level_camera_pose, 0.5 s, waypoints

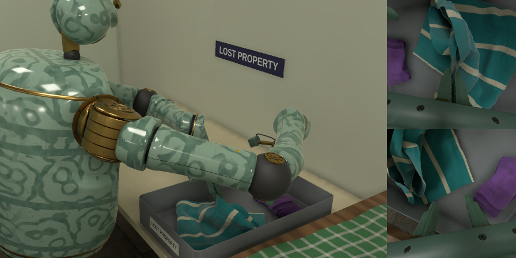R 217 598 1019, -17 99 2, 25 2 97, 46. L 72 608 1035, 34 94 -2, -92 33 -22, 3. Base. Camera 704, 0 37 93, 100 -1 0
R554650505483599502525502597046 L518652509534594498408533478003 B500500500

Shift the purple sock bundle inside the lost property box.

R549668508483599499501501600046 L517652507534594498408533478001 B500499500
